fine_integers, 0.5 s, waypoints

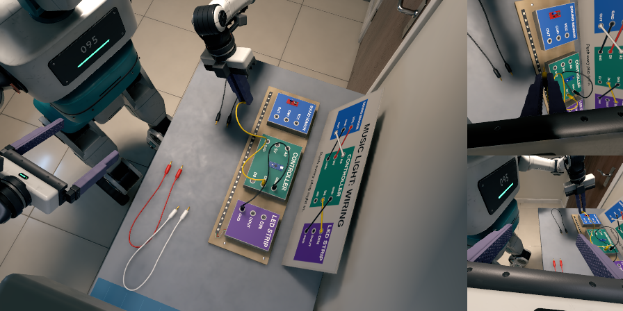R 315 -169 357, -15 86 -49, 99 16 -4, 128. L 451 208 173, 43 2 -90, 88 21 43, 10. Camera 732 -214 1071, -21 28 -94, 78 63 2
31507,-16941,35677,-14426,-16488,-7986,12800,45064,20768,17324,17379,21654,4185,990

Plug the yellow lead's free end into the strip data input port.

31503,-16940,35681,-14423,-16484,-7990,12800,54030,9627,17803,11956,21708,-36,506
